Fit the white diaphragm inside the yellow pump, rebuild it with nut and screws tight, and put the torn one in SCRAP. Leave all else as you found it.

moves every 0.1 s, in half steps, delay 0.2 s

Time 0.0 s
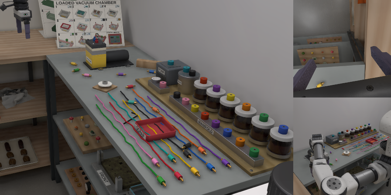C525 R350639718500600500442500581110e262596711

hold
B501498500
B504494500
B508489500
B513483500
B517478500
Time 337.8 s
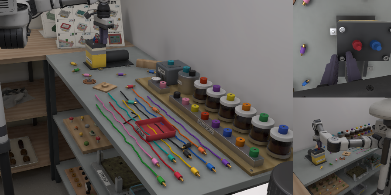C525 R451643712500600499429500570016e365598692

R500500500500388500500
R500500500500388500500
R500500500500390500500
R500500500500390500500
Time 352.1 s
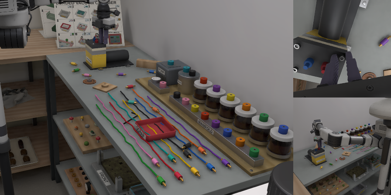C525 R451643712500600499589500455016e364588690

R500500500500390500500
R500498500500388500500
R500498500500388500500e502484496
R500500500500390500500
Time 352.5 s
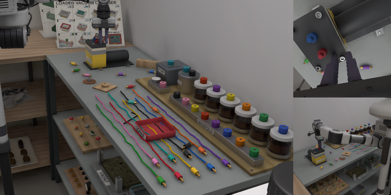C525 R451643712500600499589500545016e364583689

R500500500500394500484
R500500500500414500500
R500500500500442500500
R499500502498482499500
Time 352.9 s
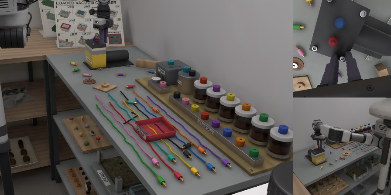C525 R451643712500600499537501593016e365580688

R499500502500520500500
R500500500500562500500
R500500500500592500500
R500500500500606500500
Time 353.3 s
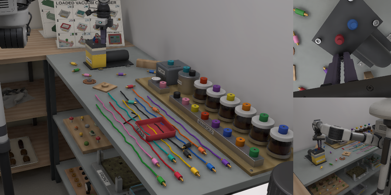C525 R451643712500600499521501598008e365579688

R500500500500608500500
R500500500500608500500e495528506
R500500500500608500500
R500500500500608500500
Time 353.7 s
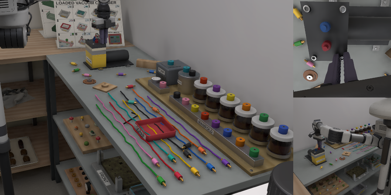C525 R451643712500600499582500558008e364583689

R500500500500610500500
R500500500500610500500
R498500499500608500500
R498500499500608500500
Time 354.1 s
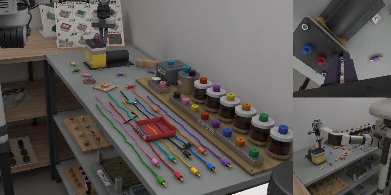C525 R451643712500600499598500480008e364587690

R498500499500608500500
R500500500500608500500
R500500500500608500500
R500500500500610500500
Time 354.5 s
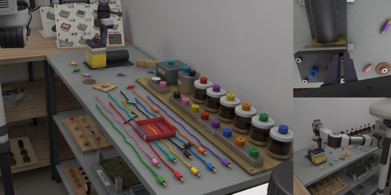C525 R451643712500600499553499415008e364590690

R498500499500610500500e501518503
R498500499500608500500
R500500500500608500500
R500500500500608500500
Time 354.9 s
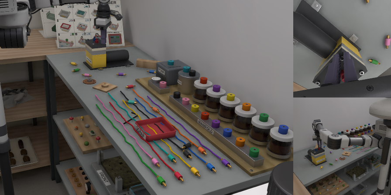C525 R451643712500600499474499403008e364593691

R500500500500608500500
R500500500500610500500
R500500500500610500500
R500500500500610500500
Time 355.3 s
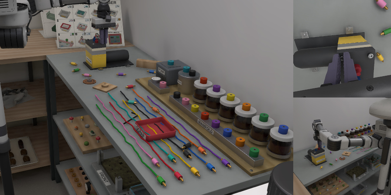C525 R451643712500600499412499452008e365595691

R500500500500610500500
R499500497500612500500
R498500499500608500510e497514501
R500500500500586500507
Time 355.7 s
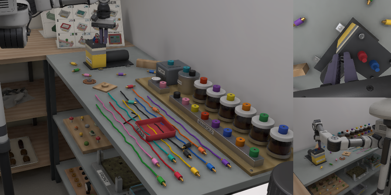C525 R451643712500600499405500530009e365597691

R500500500500558500500
R500500500500530500500
hold
R500500500500502500500
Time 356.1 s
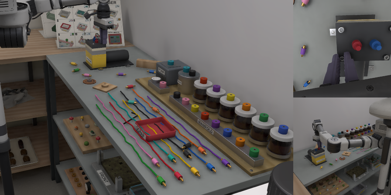C525 R451643712500600499441501580017e365599692

hold
hold
hold
R500484500500498500500
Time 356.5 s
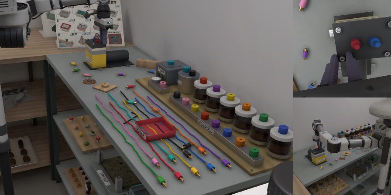C525 R451643712500600499445501583016e365599692

R501468498500494500500
R503460490500490500500
R509462478500484500500e505462496
R518474453500478500500e505454494
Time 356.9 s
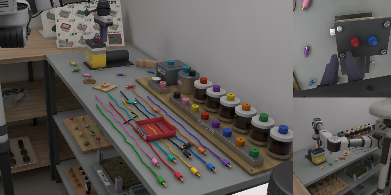C525 R451639712500600499442501582016e365597692

R524490427500472500500e509466496
R530498412500468500500
R534500405498466499500
R534500400498466499500
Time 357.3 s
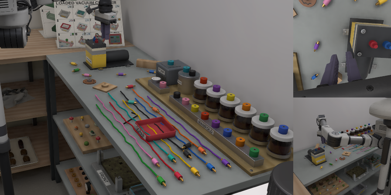C525 R455634699500600500428500570016e366589691

R534500400498466499500
R534500400498464499500
R534500400500464500500
R535500401500466500500
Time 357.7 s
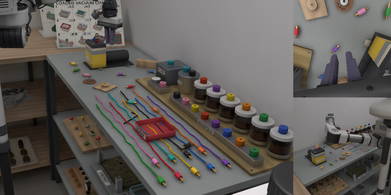C525 R462634678500600499413500549016e373586690

R535500401498466499500
R534500400498464499500e563492492
R534500400497464501500
R533500402497466501500
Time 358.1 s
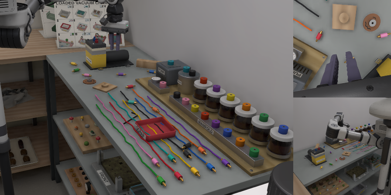C525 R469634657500600500403500525016e384581689

R533498402498466499500
R534498400500464500500
R534500400500464500500
R534500400498464499500e580490463
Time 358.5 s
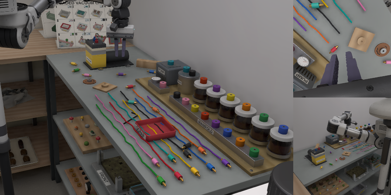C525 R477634635500600499400500499016e400578685

R533500402498466499500e579496460
R534500400498466499500e583510457
R534500400498464499500e585520454
R534502400500464500500
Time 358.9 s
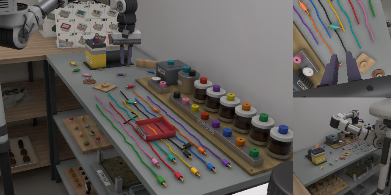C525 R484634614500600500404499473016e417575677

R532506404500466500500
R530520412498468499500
R525538425498468499500
R518564448498468499500
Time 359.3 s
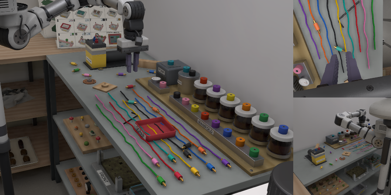C525 R491635592499600500414499449016e435576665

R511586470500468500500
R505596487500466500500
R502594496499468497500
R500574500499476497500
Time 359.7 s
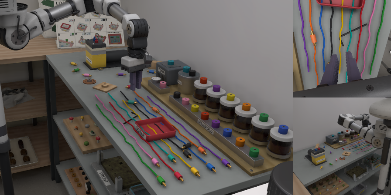C525 R495651582499600500429499429016e444580656

R500548500500484500500
R500524500500492500500
hold
hold
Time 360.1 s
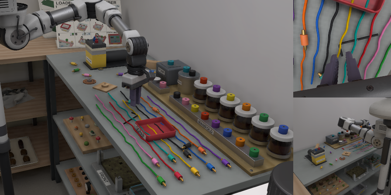C525 R495665582500600500442499418016e447586655

hold
hold
hold
R499508502508500511500
R498516504515500523500
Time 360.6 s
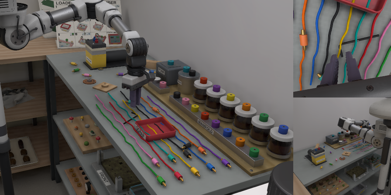C525 R495665582500600499442500418016e447586656

R498518504521498529500
R497518505523498530500
R497518505520500531500
R498518504520500531500
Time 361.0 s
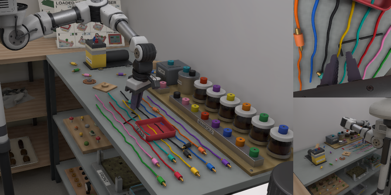C525 R495668583483598511443500418016e452588648

R499516502518500525500
R499516502513500518500
R499518502509500509500
R499518502
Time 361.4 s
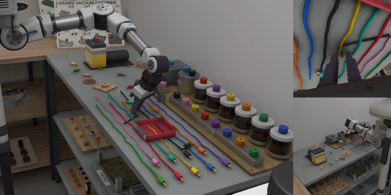C525 R494672584464590524443499418016e459593636

R500510500500500500500
R502506501
hold
hold
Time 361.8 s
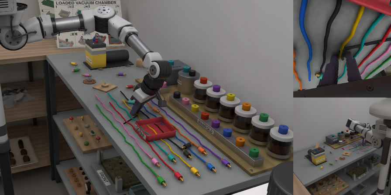C525 R494674584461588526443499418016e461595633

R502504501500500500484
R502502501
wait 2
R500500500
hold
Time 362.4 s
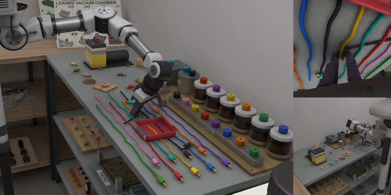C525 R494674584461588526443499418006e461595633

hold
hold
R500484500
R500462500499500497500
R503436499496498491500
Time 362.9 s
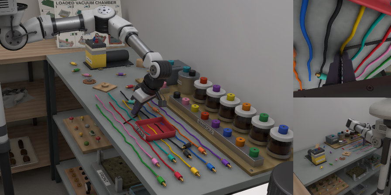C525 R494674584461588526443499418004e461595633

R504416497494496486500
R505404498492496480500
R504400502491498478500
R496402516491498478500
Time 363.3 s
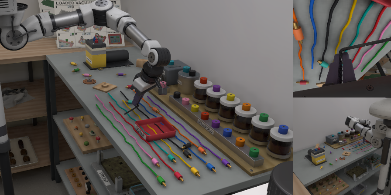C525 R495661584467591523444501417004e458587636

R488412532490498479500
R476436555490496479500e439484583
R467458573490496479500e425502601
R462480586489496478500e409500602
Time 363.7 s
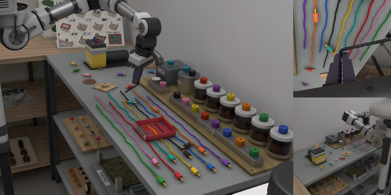C525 R494640587483597517446505416004e448573646

R459494592490498479500e396500597
R457500592490498479500
R457500592490496477500
R457500592490496477500
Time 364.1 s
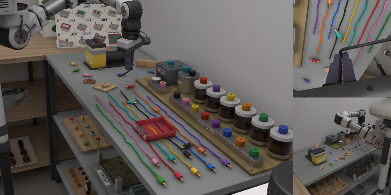C525 R486635605499600509449507414004e429573668

R457500592490498479500
R458500593490498479500
R457500595489496478500
R456498594489496478500
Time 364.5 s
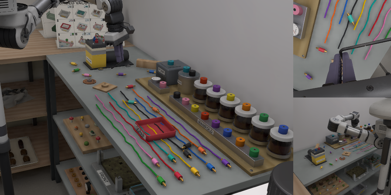C525 R476635625516599502453509412004e401578685

R456498594489496478500
R456498594489496478500e365576500
R457498592489498478500e376580487
R457500592490498479500e386576477
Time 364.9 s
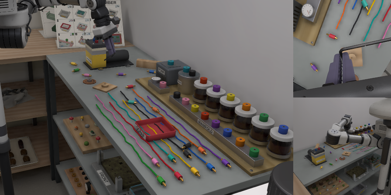C525 R467634645533594494457509410004e369590691

R457498592489496478500e399578468
R456498594488496480500
R456498594488498480500
R457500592489498478500
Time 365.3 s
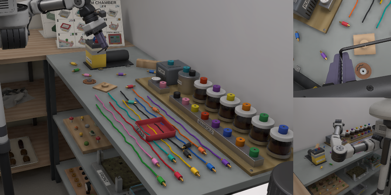C525 R457634665548587487460508409004e344607687

R457498592489496478500
R457496592488498480500
R455496591488498480500
R454498593488498480500
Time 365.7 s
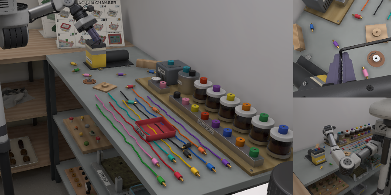C525 R448633685562576480463506407004e330622678

R456498594488498480500
R457496592488498480500
R458496589488498480500
R462500577490498481500
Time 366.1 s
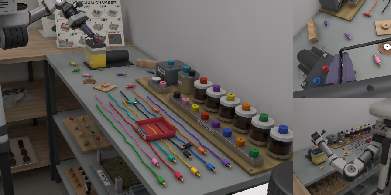C525 R438632706573563474464503407004e328632674

R470504563490498484500
R482514540494498490500
R493524517496498495500
R498518504
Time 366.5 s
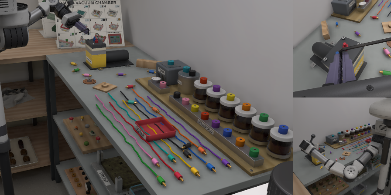C525 R429632723582549470466500406004e331636674

hold
hold
hold
R503506499
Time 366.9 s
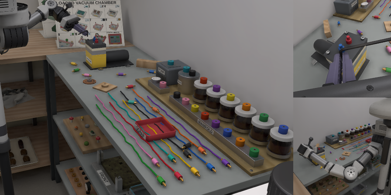C525 R428635725583547470467499406004e331638673

R503514499
R502516501
R502512501501500498500
R500510500
